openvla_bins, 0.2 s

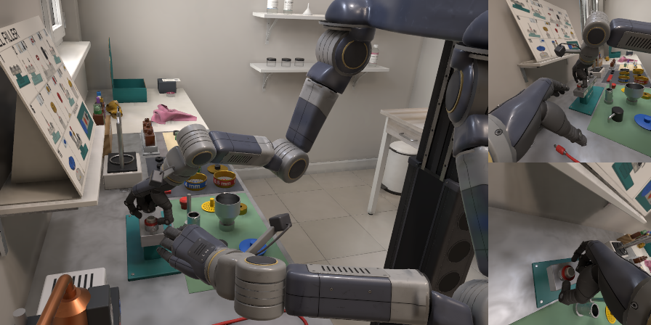R -217 138 887, -5 91 40, -92 -20 34, 27, tips 16 17 106, 17 76 108, 6 44 73, -10 41 64, -21 39 57. L -81 168 713, -10 40 91, 79 58 -17, 96, tips 15 12 123, 21 -106 124, 4 -106 125, -13 -107 122, -28 -104 102. Base. Camera 619, 5 -91 -40

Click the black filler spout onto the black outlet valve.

131 119 124 128 122 125 74 128 128 128 128 128 128 128 128 129 128 128 129 128 128 129 128 128 128 128 128 128 255 128 128 128 128 128 128 128 128 128 128 128 128 128 128 128 128 128 128
